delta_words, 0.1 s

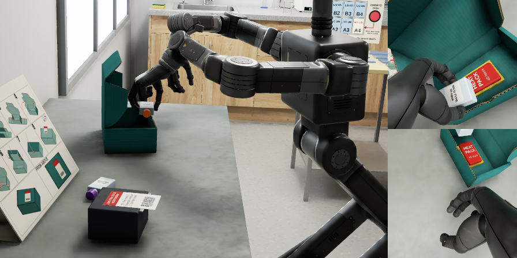R -7 507 2088, 42 91 6, -61 33 -72, 40, tips 15 19 124, 24 74 125, 7 74 125, -10 40 66, -21 40 59. L -125 516 1827, -1 100 -1, 98 2 19, 39, tips 15 -17 125, 24 -70 125, 6 -72 125, -10 -42 56, -22 -41 51. Base. Camera 1490, 1 30 95, 100 -4 0

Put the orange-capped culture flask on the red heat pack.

R right 0t500500500i500499500m500500500r500500500l499500499 L left 37 down 10 away 24 cw 1 close 15t501477495i499512497m500512496r500500500l500500500 B500500500
